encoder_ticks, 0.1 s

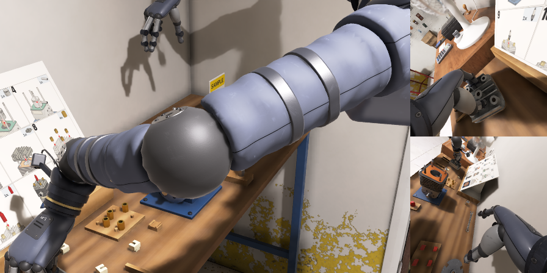R joints 107 57 -112 75 130 -61 -54, 601 -326 1092, 0 0 -100, 48 88 0, 96, tips 15 -12 123, 24 104 125, 7 106 125, -10 40 66, -21 39 59. L joints 69 45 -96 81 41 -82 117, 588 367 851, 0 0 -100, -40 -92 -1, 29, tips 15 -28 124, 23 -72 125, 6 -72 125, -10 -42 57, -22 -42 51. Torso joints 755. Base. Camera 176 841 1380, 24 -88 -42, -97 -25 -1
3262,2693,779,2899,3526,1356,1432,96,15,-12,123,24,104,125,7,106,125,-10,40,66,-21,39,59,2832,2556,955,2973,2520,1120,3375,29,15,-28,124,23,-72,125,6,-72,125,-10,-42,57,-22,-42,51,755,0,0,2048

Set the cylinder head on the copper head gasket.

3262,2694,779,2901,3525,1356,1432,96,15,-12,123,24,105,124,7,106,125,-10,40,66,-21,39,59,2858,2586,960,3049,2514,1108,3334,14,19,-61,110,22,-55,120,6,-56,119,-11,-43,56,-22,-42,51,755,0,0,2048
